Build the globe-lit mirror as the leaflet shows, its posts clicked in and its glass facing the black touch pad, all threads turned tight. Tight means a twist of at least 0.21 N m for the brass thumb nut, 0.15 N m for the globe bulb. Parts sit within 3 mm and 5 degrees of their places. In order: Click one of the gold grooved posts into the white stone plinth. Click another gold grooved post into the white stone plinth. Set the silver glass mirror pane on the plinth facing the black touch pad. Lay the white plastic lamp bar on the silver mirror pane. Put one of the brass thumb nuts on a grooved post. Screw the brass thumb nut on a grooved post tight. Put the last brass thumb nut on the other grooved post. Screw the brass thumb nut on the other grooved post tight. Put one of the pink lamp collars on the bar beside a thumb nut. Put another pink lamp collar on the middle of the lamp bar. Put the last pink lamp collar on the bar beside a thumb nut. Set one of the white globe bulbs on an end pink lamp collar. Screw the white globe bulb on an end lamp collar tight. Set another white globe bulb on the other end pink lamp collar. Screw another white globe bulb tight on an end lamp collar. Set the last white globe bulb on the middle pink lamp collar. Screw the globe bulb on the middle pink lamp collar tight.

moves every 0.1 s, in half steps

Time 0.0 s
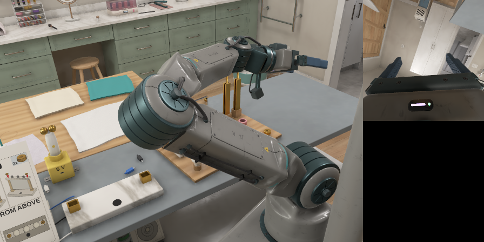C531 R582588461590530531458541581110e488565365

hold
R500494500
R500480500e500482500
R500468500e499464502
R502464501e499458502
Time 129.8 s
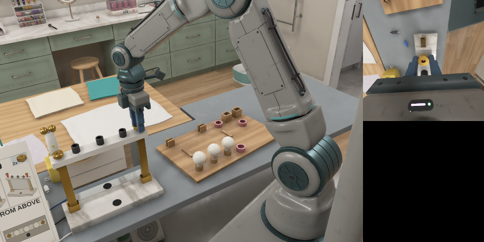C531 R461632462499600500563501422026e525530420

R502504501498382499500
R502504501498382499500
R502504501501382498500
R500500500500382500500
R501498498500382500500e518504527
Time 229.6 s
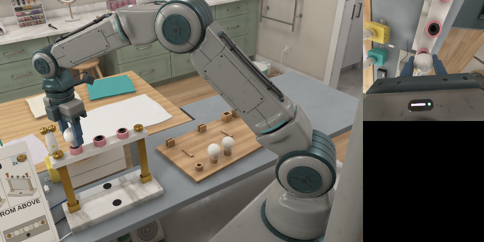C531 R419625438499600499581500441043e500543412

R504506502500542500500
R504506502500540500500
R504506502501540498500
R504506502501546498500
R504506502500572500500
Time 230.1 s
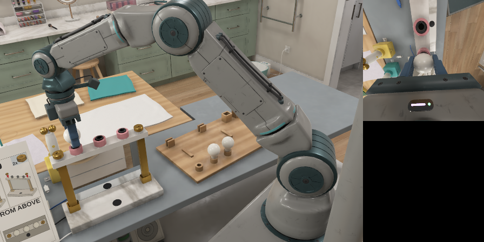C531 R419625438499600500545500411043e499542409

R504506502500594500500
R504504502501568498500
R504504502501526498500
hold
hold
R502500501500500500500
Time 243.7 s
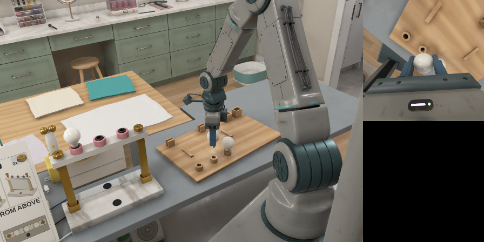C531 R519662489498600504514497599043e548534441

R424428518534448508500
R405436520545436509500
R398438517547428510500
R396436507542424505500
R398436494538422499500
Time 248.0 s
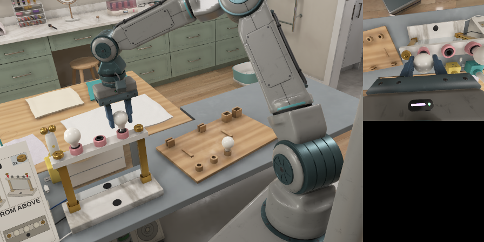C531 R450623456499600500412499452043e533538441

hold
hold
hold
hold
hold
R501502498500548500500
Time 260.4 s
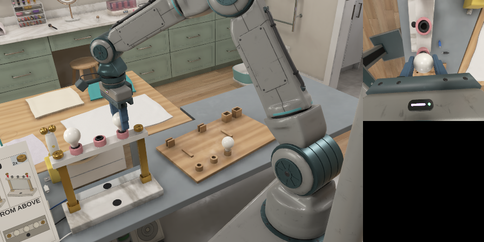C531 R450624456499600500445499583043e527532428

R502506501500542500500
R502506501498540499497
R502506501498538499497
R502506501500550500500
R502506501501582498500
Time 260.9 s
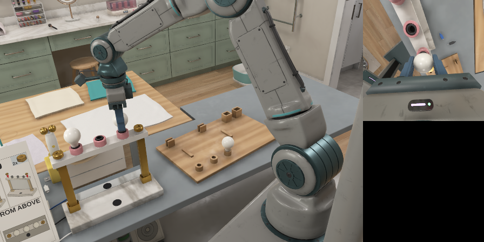C531 R450624456499600500486499599043e525532425

R502506501501596498497e490500488
R502506501500576500500
R502506501500552500500
R502506501500542500500
R502506501500540500497
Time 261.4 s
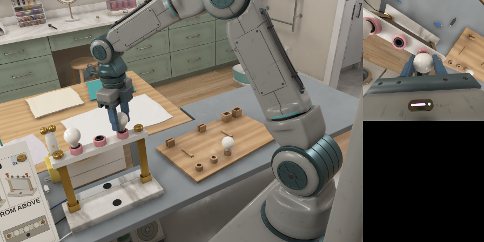C531 R450624456499600500544500590043e524531422

R502506501500540500497
R502506501498552499497
R502506501498582499500
R502506501501608498500
R502506501501618498500
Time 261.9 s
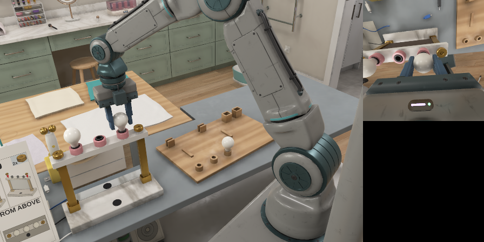C531 R449625456499600500593501538043e522531419

R502506501500620500500
R502506501500620500500
R502506501501620498500
R502506501500620500500
R502504501500620500500
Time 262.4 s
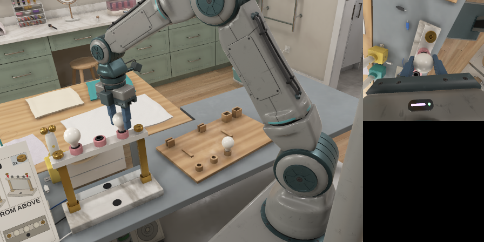C531 R449625456499600500575501434043e518530413

R502504501500620500500
R502504501500622500497
R504504502501622498497
R504504502501602498497
R502504501500556500500
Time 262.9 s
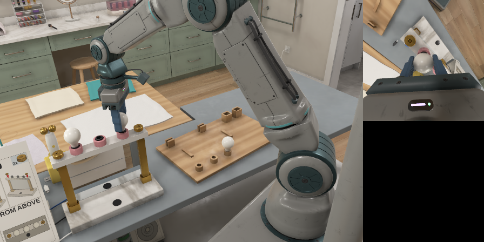C531 R449625456499600500484500401043e515531408

hold
hold
R502504501498500499497
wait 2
R500500500500500500500
hold
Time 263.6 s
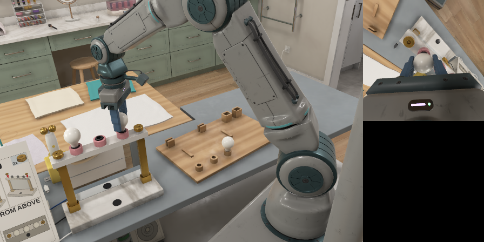C531 R449625456498600500481499402043e515531407

hold
hold
R502502501500448500509
R502504501500400500500
R504504502500380500500
R502500501500380500500
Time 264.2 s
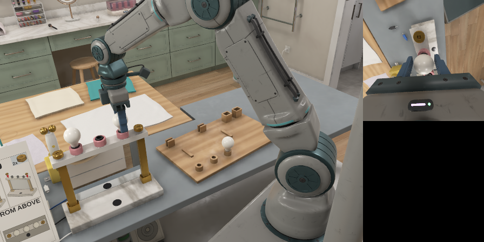C531 R450625456499600500548500412052e516531410

R501498498500380500500
R501498498500380500500
R500500500500380500500
R500500500500380500500
R500500500498380499500
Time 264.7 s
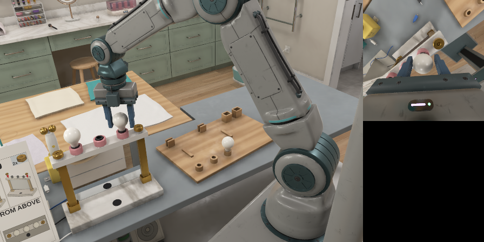C531 R450625456499600500600501504052e520530415

R500498500498380499500
R500498500500380500500
R500500500500380500500
R500500500500380500500
R499500502500380500500
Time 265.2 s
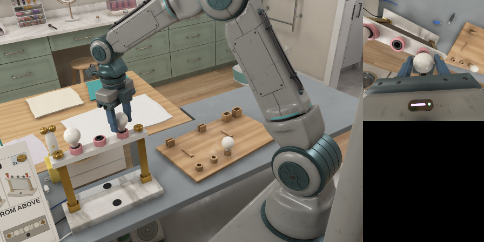C531 R450625456499600500540500592052e523531421

R500500500500380500500
R500500500500380500500
R500500500498380499500e514506529
R500498500498382499500
R500498500500382500500
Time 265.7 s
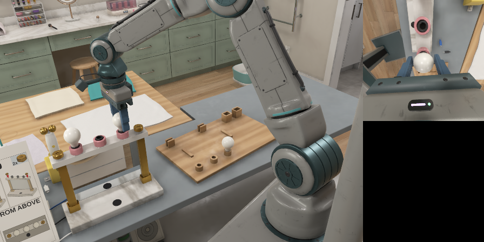C531 R450625456499600500436500577052e526532427

R500500500500380500500
R500500500500380500500
R500500500500380500500
R500500500500380500500
R500498500500396500488
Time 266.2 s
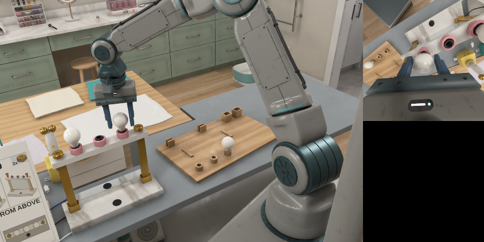C531 R450625456499600501403499477050e529535434

R500500500499480502500
R501500498499568502500
R501502498500612500500
R502502501500622500500
R502504501500622500500
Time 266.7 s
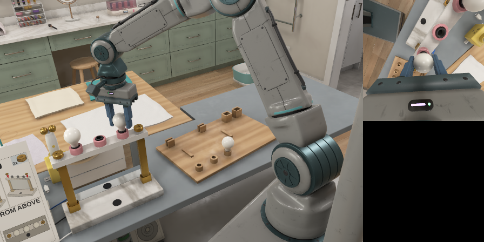C531 R450625456499600500411499545043e528533431

R502506501500622500500
R502506501500620500500e487498480
R502506501498620499500
R502506501498620499500
R502506501501620498500
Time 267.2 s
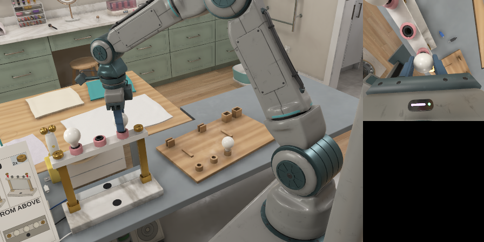C531 R449625456499600500501500600043e525532424

R502506501501622498500
R502506501500616500500
R502506501500588500500
R502506501500558500500
R502504501500542500500
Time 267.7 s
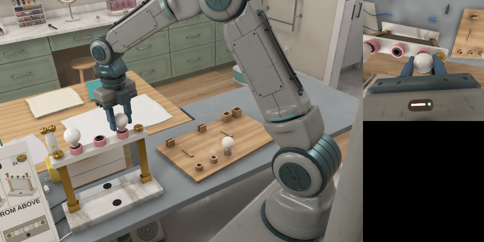C531 R450625456499600500574501568043e522531419

R502504501500540500500
R502504501498540499500
R502504501498544499500
R502504501501572498500
R502506501501596498500
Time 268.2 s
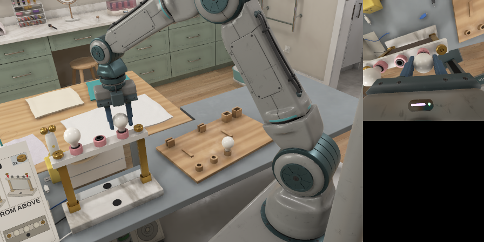C531 R449625456499600500598501521043e520531417

R502504501500584500500
R502504501500558500500
R502504501500544500500
R500500500500492500500
hold
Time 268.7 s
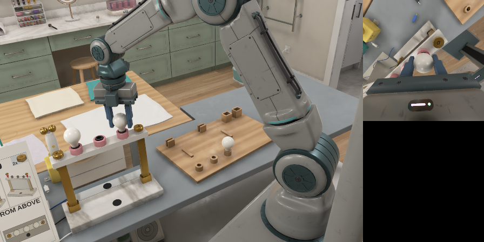C531 R449625456499600500600501491043e519531415

hold
hold
hold
R502502501500508500495
R502504501500518500500
R502504501500524500500
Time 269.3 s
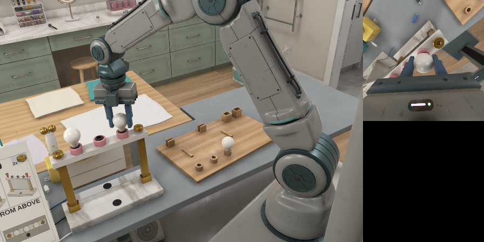C531 R449625456499600500599501487043e519531415

R502504501500524500500
R500504500500524500500
R500504500500522500500
R500504500500514500500
hold
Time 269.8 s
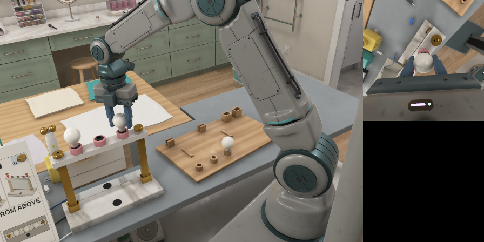C531 R449625456499600500595501470043e518531414

R502504501500504500500
hold
R500500500500500500500
hold
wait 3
R500500500500500500511
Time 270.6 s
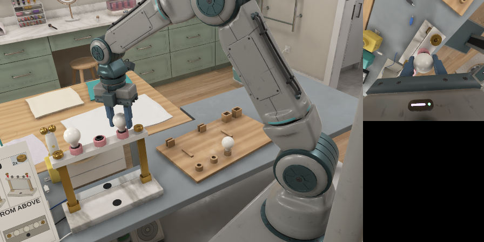C531 R449625456499600500595501469043e518531414

hold
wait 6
R500500500500502500500
hold
hold
R500474500
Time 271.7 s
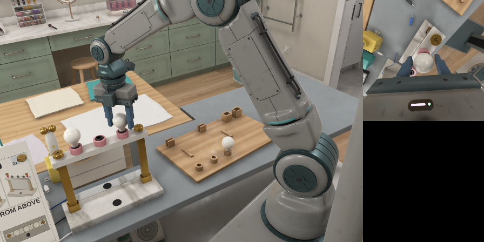C531 R449625456499600500595501468054e518531414

R501448503
R504430511504498504500
R512432526510494507503
R525464562522486518500
R543504595535478528500
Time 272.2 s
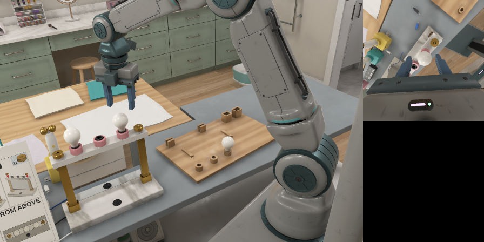C531 R452611462492599508596510473057e526526411

R559520607540472528500
R566518602538470523503
R575516593534470512500
R588512584530470503500
R601508572524468492500
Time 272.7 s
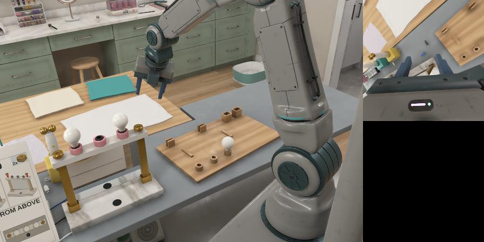C531 R471615488470589534595529507060e540522410

R608506562520470483500
R609514551513470478500
R610528539505472476500
R609544527496474476500
R607560515489476477500
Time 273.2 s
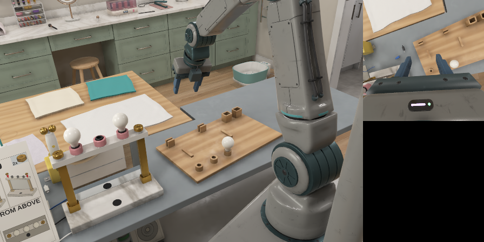C531 R500621501478591535593510534060e548521414

R599574502482480478500
R593584492475482479500
R588590485470484479500
R582590483470486479500
R572588484474488480500
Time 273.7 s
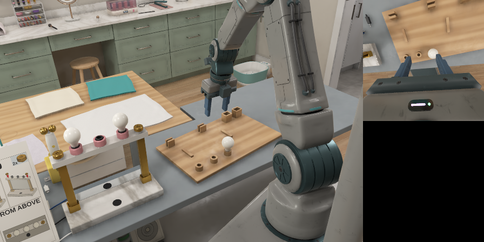C531 R525644499492599510587502549060e548527430

R558582486480490486500
R533568492488494492500
R513550497
R501526498
hold
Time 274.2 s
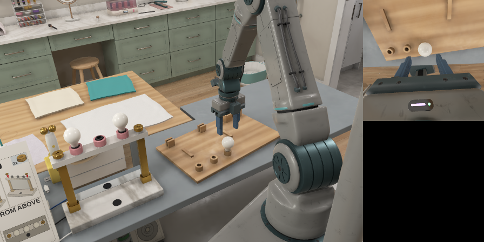C531 R533660497499600500585501553060e547534441

hold
hold
R503526504
R505552507
R505564509
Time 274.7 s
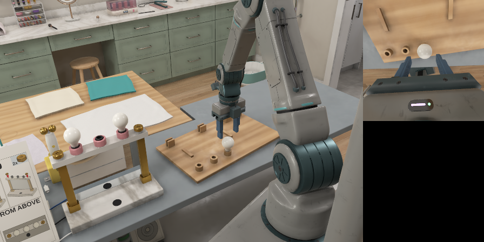C531 R534665498499600501585501553060e546537445

R502562505501502498500
R500556500
R498546499
R500526500
hold
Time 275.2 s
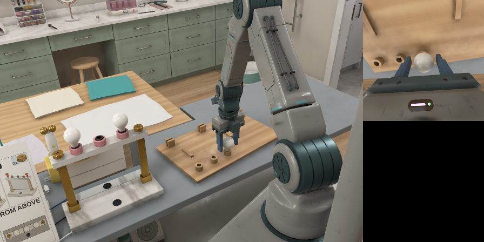C531 R534679498500600501585500552060e544545453

hold
hold
R500500500500500500480
hold
hold
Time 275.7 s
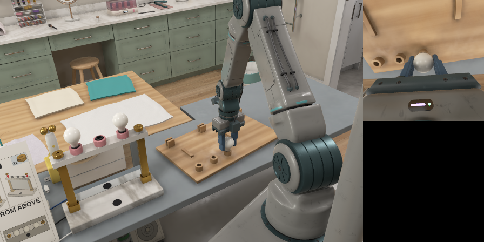C531 R534679498500600501585500552043e544544453

hold
R500496500
R500472500
R500446500
R500424500
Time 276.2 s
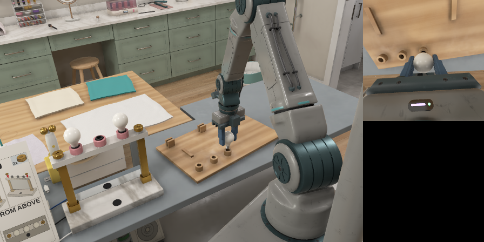C531 R534671498500600501585500552043e544541450

R496416503500498500500
R484406514504492502500
R470400525508486502500
R456396534513482502500
R445396540516476503500
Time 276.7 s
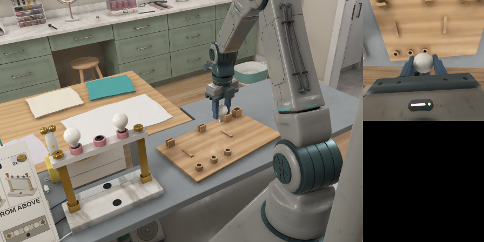C531 R526644504498600508579497561043e547530435

R438396541516470503500
R431400535517464502500
R416410521519446498500
R404422504520430496500
R401442489517420493500
